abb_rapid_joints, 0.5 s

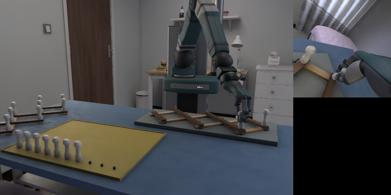R joints -28 31 110 -6 0, 580 295 856, 11 6 -99, 88 47 13, 3, tips 15 35 124, 24 52 126, 6 55 125. Torso joints 549. Base. Camera 1497 228 1127, -93 -29 -22, -30 95 -1
MoveAbsJ [-28.1,31.5,110.1,-5.9,0.1], vmax, fine, tool0;
g_MoveTo 3.2;
Set_thumb [15.3,35.2,124.4];
Set_index [24.0,52.0,125.7];
Set_middle [6.2,54.8,125.1];
Set_torso [549.2];
Set_base [0.0,0.0,0.0];

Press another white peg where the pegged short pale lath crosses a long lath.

MoveAbsJ [-28.1,32.7,110.0,-7.1,0.0], vmax, fine, tool0;
g_MoveTo 0.0;
Set_thumb [16.3,45.2,121.4];
Set_index [23.0,49.0,124.7];
Set_middle [6.2,50.8,123.1];
